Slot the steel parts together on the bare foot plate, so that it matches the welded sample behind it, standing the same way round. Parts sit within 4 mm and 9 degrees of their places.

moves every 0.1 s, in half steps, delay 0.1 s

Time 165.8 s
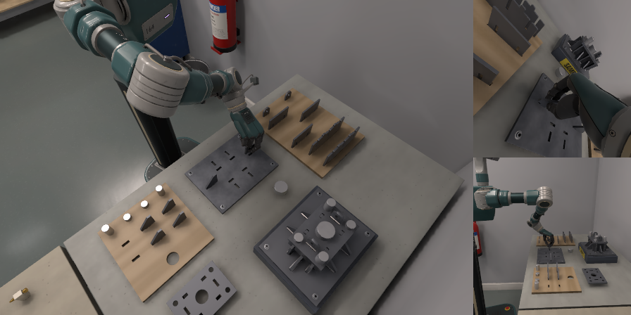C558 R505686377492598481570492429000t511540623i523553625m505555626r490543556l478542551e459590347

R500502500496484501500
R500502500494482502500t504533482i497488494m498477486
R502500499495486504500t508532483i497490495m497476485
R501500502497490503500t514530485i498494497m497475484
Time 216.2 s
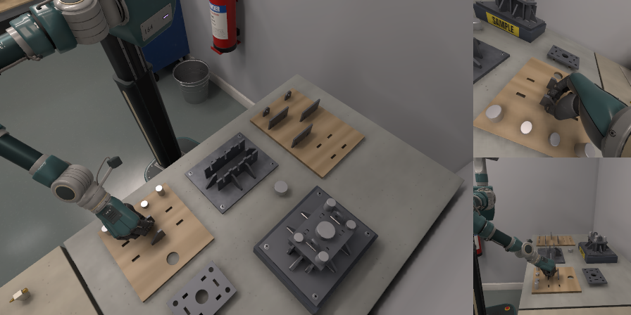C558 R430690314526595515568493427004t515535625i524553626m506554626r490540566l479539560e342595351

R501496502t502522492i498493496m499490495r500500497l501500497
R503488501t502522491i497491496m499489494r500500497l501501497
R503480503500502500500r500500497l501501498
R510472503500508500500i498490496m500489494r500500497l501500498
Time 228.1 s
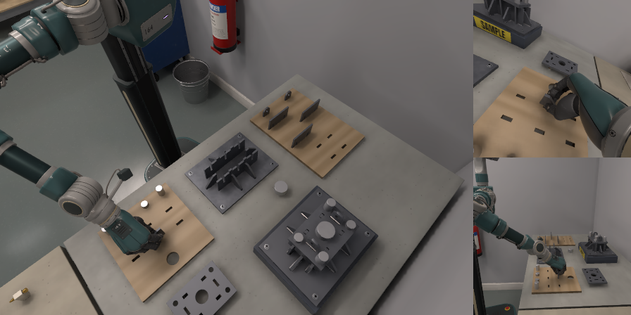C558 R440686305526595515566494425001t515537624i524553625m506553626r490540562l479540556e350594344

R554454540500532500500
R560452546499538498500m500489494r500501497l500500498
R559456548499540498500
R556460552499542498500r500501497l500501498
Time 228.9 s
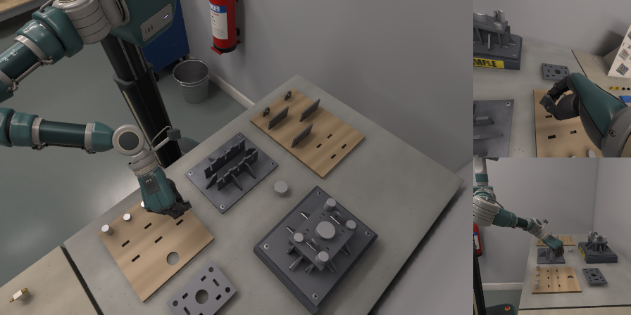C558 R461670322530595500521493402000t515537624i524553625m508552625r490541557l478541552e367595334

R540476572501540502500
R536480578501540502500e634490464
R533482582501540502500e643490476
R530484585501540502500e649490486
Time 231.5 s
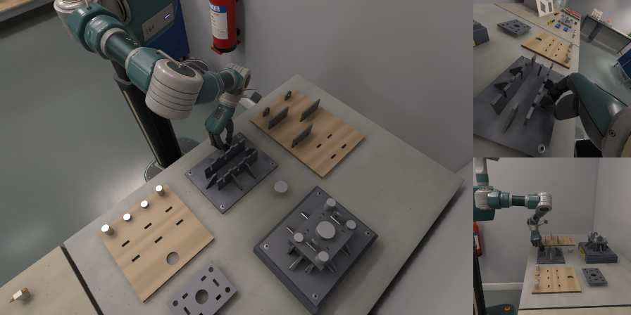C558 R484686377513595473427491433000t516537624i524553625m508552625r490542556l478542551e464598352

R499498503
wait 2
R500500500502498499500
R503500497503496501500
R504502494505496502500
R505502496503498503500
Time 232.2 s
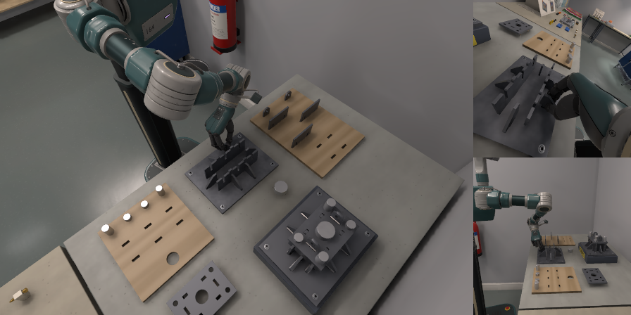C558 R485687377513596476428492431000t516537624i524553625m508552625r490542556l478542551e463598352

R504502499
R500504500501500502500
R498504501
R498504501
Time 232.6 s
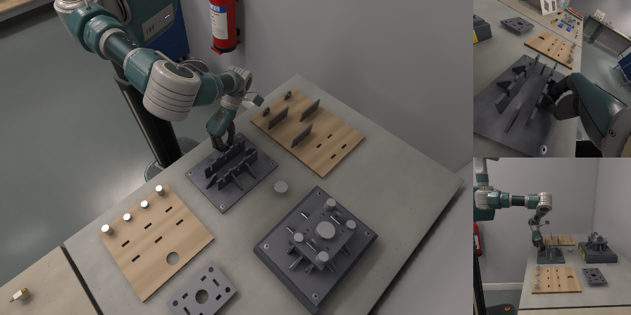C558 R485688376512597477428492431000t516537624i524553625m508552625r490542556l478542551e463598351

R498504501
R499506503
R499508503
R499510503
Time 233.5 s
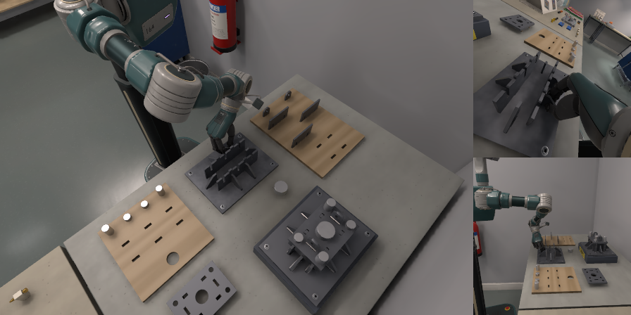C558 R485690376512597477428492431002t515537624i524554625m507553626r490543556l478542551e463600352

Rt500499500i500501500m500501500r500499500
R499496503t500499500i500501500r500499500
R499486503t500498500i500502500m500501500
R501472502t500498500i500502500m500502500
R504446505500496500500t500495500i500506500m500507500r500500501l500499501
R511426511503488501500t500493500i500508500m500510500r500498503
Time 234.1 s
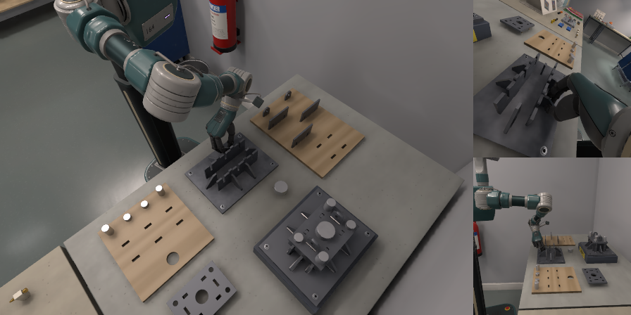C558 R485686376512597477428492431007t515534624i524556625m507556626r490542556l478542551e463596351

R528424524503470503500t500496500r500499506l501498505
R544442537504456505500t500499500m499504499l501499503
R555462543503446507500r500500503l501499505
R558476544503446507500m499500500r500500502l500499504
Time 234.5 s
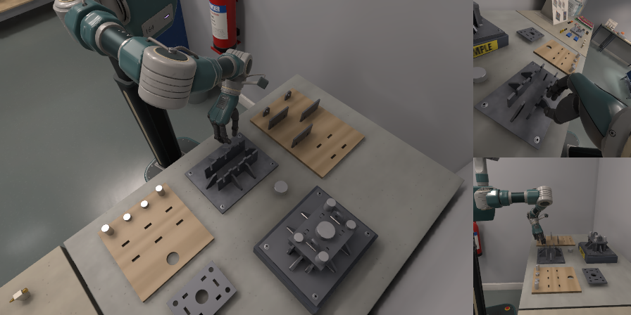C558 R492673381514597482446492416020t515529624i524564625m507564625r490541562l478540555e465587354

R555486543503446507500r500500502l500500504
R555490543501446508500r500500502l500500502
R554496541500444506500r500500502
R555498543500444506500r500500502
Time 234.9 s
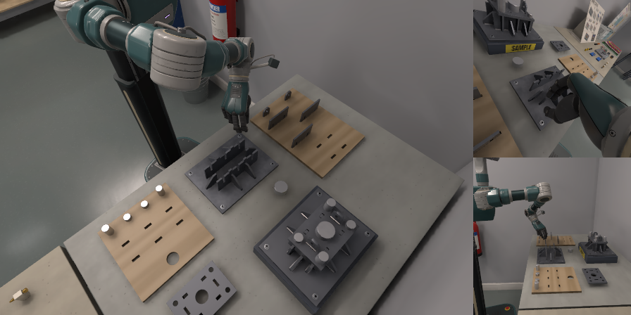C558 R503671389513599489481491402020t515529624i524564625m506565625r490540564l478539559e470583360

R555502543500446506500
R556504545499446509500e514500520
R555508543498446507500e512518515
R555510543498446507500e509532507
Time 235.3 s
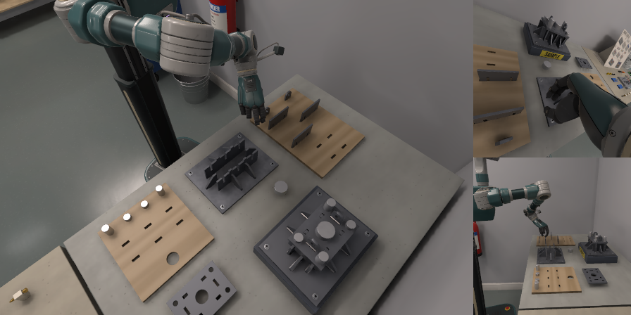C558 R515671398510599494520492402020t515529624i524564625m506564625r490540566l478539559e473583365

R555512543497446508500e505532502
R554516541496446506500e507536506
R547518540495452504500e506540504
R540518532497460503500
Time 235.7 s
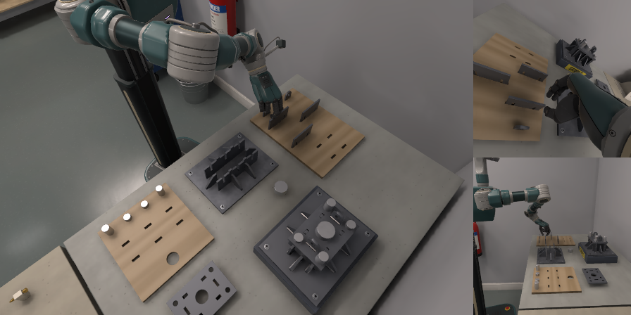C558 R526674406507600494555492417020t515529624i524564625m506564625r490540566l478539559e475590366

R526522524499472503500
R516520515500484500500
R505512509500492500500
hold
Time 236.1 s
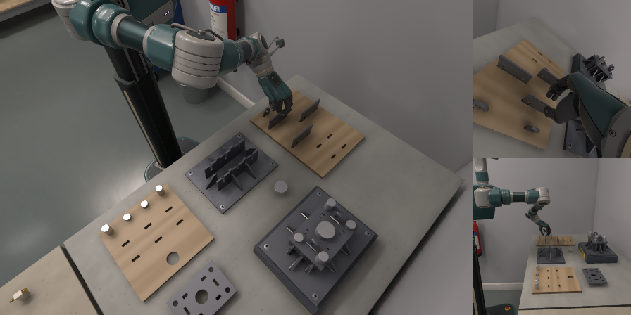C558 R531678410506600494569492428020t515529624i524564625m506564625r490540566l478539559e476592367

hold
hold
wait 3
R501510502t500504500i500495500m500495500
R503522501
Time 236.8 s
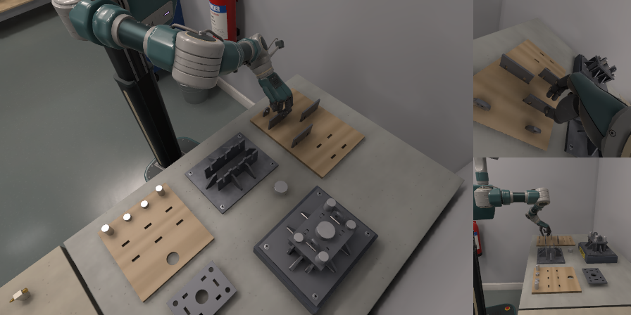C558 R531678410505600494569492428020t515529624i524564625m506564625r490540566l478539559e476592367

R501530502t500504500i500495500m500495500
R499526503t500504500i500495500m500495500
R498518501t499504500i500495500m500495500
Rt499504500i500495500m500495500
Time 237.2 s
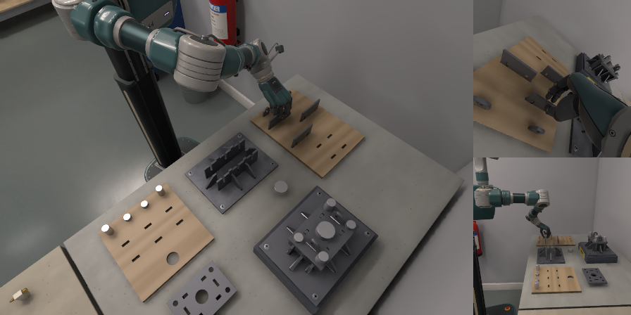C558 R531684410505600494569492428007t516535624i524557626m506557626r490540566l478539559e476596368

Rt500504500i500495500m500495500
Rt501505499i499497499m500498499
Rt502516494i498493497m499494496r500500497l501500498
R499498503t503526488i497489494m499489493
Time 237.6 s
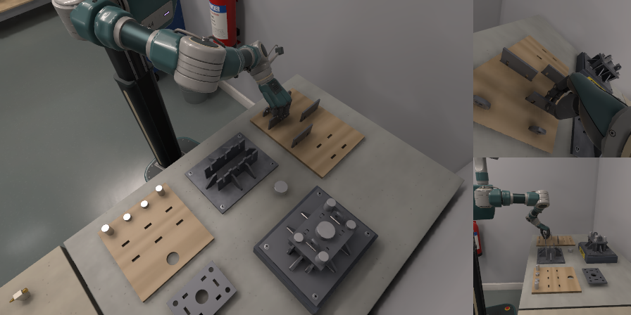C558 R531684410506600494569492428003t515536625i524554626m506554626r490540566l478539559e476596368

R499490503t503526488i497487494m499488493r500500497l501500497
R499480503t503526488i496485494m499486493r500500497
R498472501499502498500l501500497
R495466498499504498500r500500497
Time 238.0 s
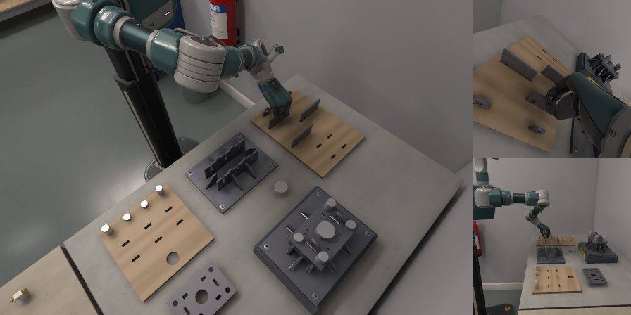C558 R531682410505600495569492428000t515538624i523554626m505554625r490540562l479539556e476594368

R484456485500514500500r500500497l500500498
R469450469500526500500l500500498
R455448449500540500500r499501497l500501498
R444454438500548500500
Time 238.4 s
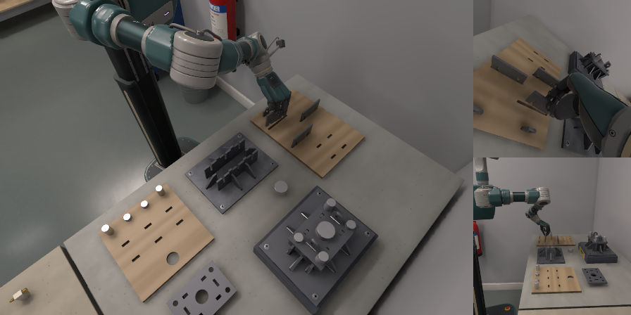C558 R527674405506600494560492420000t515538624i523554626m504553625r491540559l479539553e473589363

R440460431499552503500
R438466432499552503500r500501499l500501499
R438470432500554500500
R440472431500554500500e464478460
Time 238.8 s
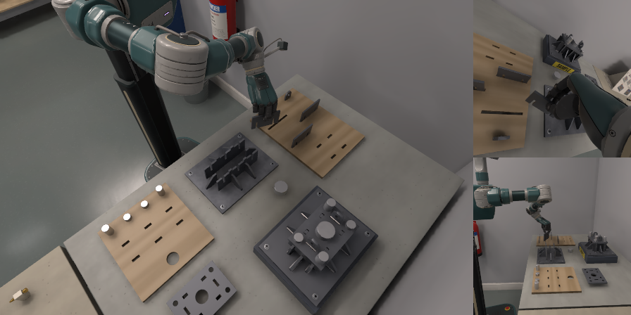C558 R517667393503600492533492406000t515538624i523554626m504553625r490541557l479540552e468587357

R440474431498554501500t503526488i497485493m501488493r500502499l500501499e466464468
R438476434499554503500e471448479
R438480434499554503500e464460473
R440482433500554500500e454478464
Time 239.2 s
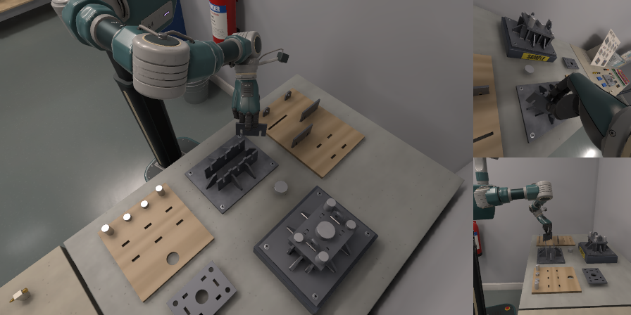C558 R503662377500600492491492401000t514538624i521554626m503553625r490543556l478542551e459578349

R438486432500554500500
R437488430498552501500
R438492432499552503500e449482468
R442498437499552503500e453482473
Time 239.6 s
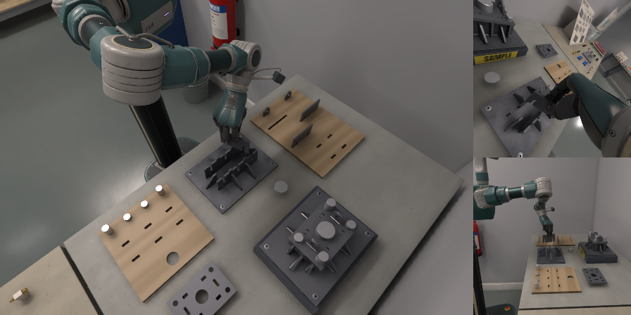C558 R490659363498600492456492411000t514538624i521554626m503553625r490543556l478542550e448576341

R449504444500546500500e457492476
R457512454500536500500t502526488
R470518471500524500500
R482518486498514501500
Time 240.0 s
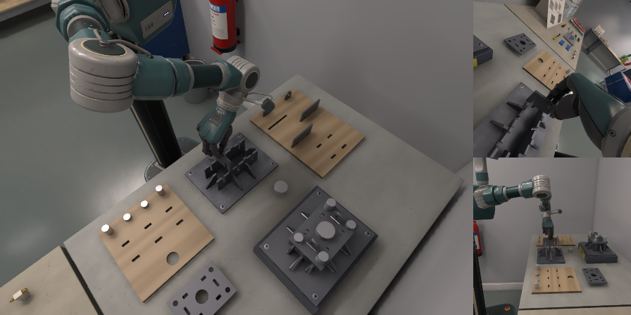C558 R480661352495600493432492427000t514538624i521554626m503553625r490543556l478542550e440576336

R492512497
hold
R501498504500500500500
hold
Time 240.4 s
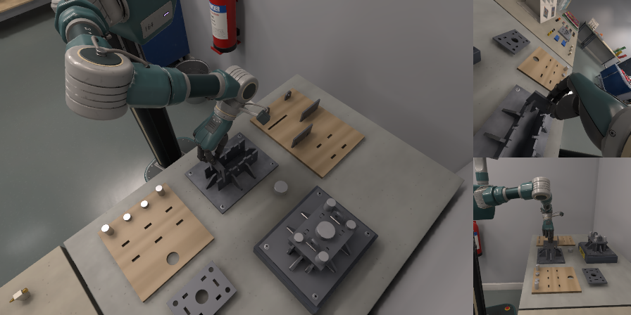C558 R479663351495600493429491430000t514538624i521554626m503553625r490543556l478542550e440577336

hold
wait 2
R499500503500498500500
R500502504497494499500t501526489
R501506504496492500500
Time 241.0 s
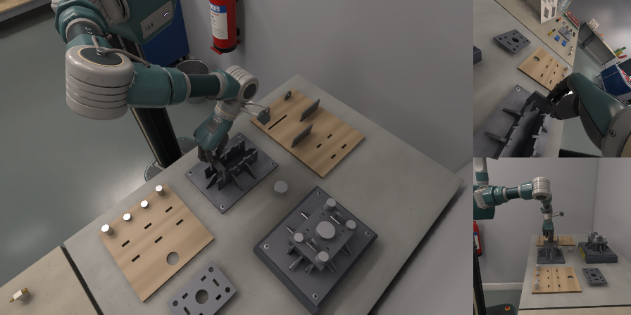C558 R479664351495600493430491429000t513538624i521554626m503553625r490543556l478542550e440578336

R502506506496492500500
R502506506497494499500
R501506504497496499500
R499508503
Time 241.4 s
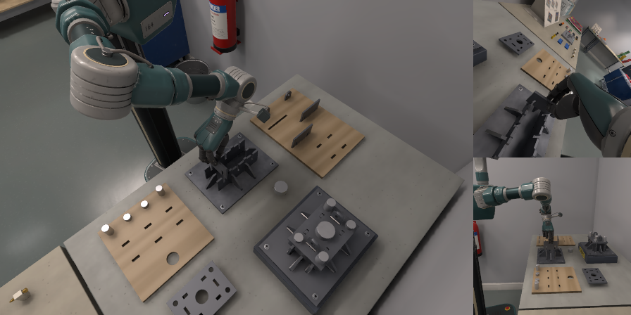C558 R479666351496599490433490426000t513538624i521554625m503553625r490543556l478542550e442578336

R499508503
R500508504
R500508504
R499510503
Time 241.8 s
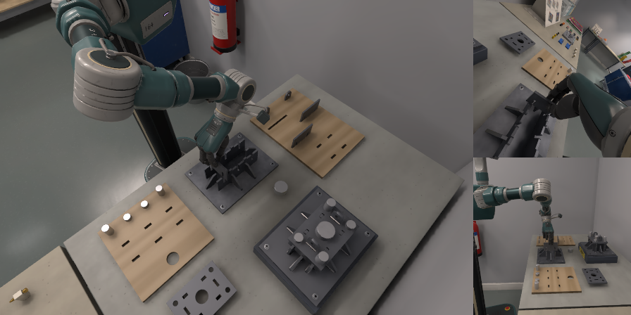C558 R479668351496599490433490426000t513538624i521553625m503553625r490543556l478542550e442580337

R499510503
R499508503
R499508503
R499508503
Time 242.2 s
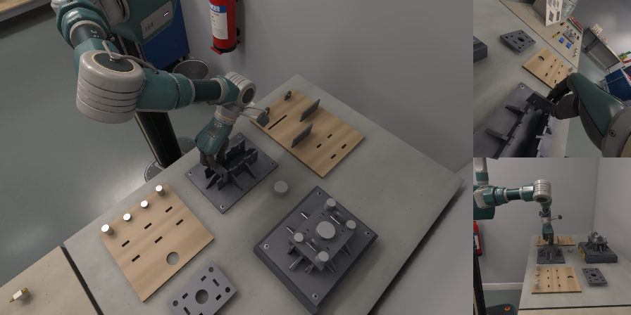C558 R479670351496599490433490426000t513538624i521553625m503553625r490543556l478542550e443581337

R499508503
R499508503
R498510501
R498510501t501526488m502488494
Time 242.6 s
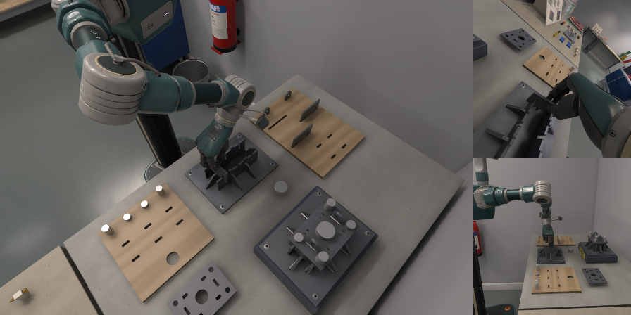C558 R479672351496599490433490426000t513538624i521553625m503553625r490543556l478542550e443582337

R498508501
R499508503
R499508503
R500508504
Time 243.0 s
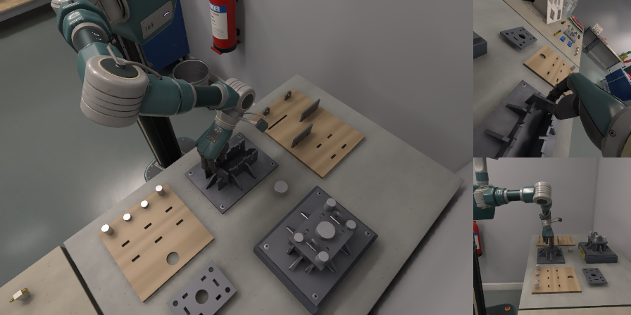C558 R479674350496599490433490426000t512538624i521553625m508554626r490543556l478542550e444584337

R499512503
R499516503
R499520503
R501498502500500500500
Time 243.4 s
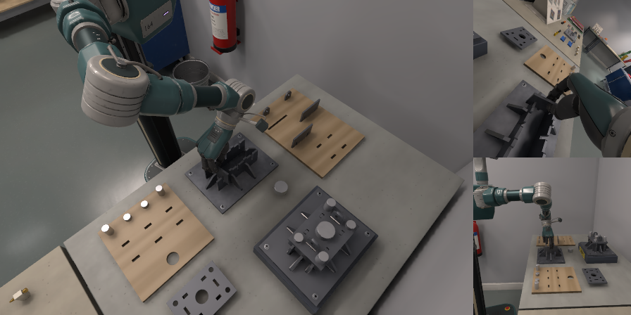C558 R479675350496599489433489426000t511539623i521553625m508554626r490543556l478542550e444584337

R499496503t507526488i499486494m497486492
hold
hold
hold
